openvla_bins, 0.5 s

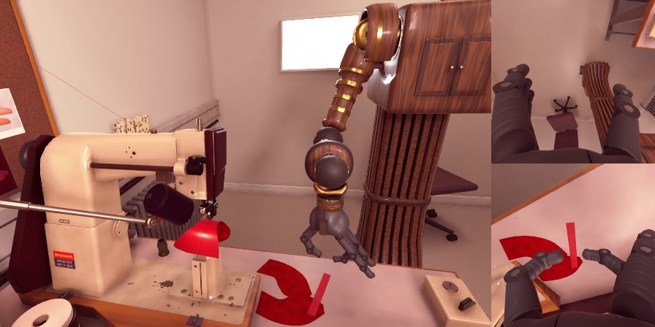R 207 242 662, 5 96 29, 85 11 -52, 27, tips 0 -23 129, 23 99 133, 0 21 130, -23 102 130. L 930 -132 463, 4 93 38, -98 -4 21, 126, tips 0 76 145, 23 -74 147, 0 -74 147, -23 -74 147. Camera 1326, -4 -93 -38

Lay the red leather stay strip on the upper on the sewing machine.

129 129 128 132 126 127 53 128 128 128 128 128 128 128 128 128 128 128 128 128 128 128 128 128 128 255 128 128 128 128 128 128 128 128 128 128 128 128
